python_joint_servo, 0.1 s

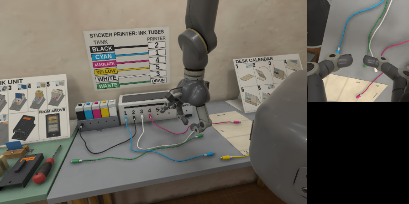R joints 12 28 -4 141 3 6 -7, 405 -103 109, 10 -5 -99, 96 -25 11, 19, tips 0 -22 158, 30 125 157, 0 20 160, -30 125 157. Torso joints 833. Base. Camera 122 332 405, 67 -64 -36, -71 -71 -6
arm.servo_j([0.210, 0.488, -0.065, 2.460, 0.061, 0.101, -0.122])
arm.gripper.move(0.019)
arm.move_thumb(0.000, -0.022, 0.158)
arm.move_index(0.030, 0.125, 0.157)
arm.move_middle(0.000, 0.020, 0.160)
arm.move_ring(-0.030, 0.125, 0.157)
torso.move(0.833)
base.move(0.000, 0.000, 0.000)

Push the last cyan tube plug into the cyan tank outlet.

arm.servo_j([0.336, 0.465, -0.049, 2.519, 0.090, 0.108, -0.119])
arm.move_index(0.030, 0.124, 0.157)
arm.move_ring(-0.030, 0.124, 0.156)
